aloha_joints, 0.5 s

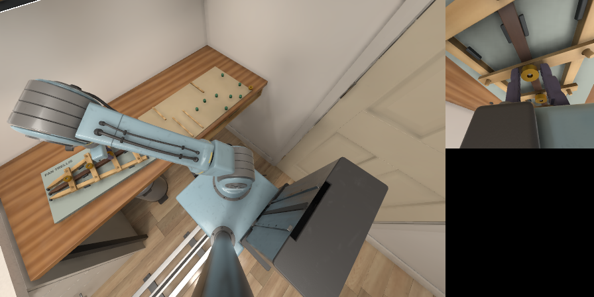R joints -43 49 -20 90 8 52 107, 556 292 933, 1 1 -100, -96 29 -1, 31. Torso joints 579. Base. Camera -17 140 1545, 30 -32 -90, -72 -69 0
[-0.752, 0.858, -0.351, 1.565, 0.142, 0.904, 1.870, 0.43, 0.579, 0.000, 0.000, 0.000]

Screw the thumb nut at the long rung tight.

[-0.589, 0.841, -0.045, 1.537, -0.180, 0.883, 0.983, 0.43, 0.579, 0.000, 0.000, 0.000]
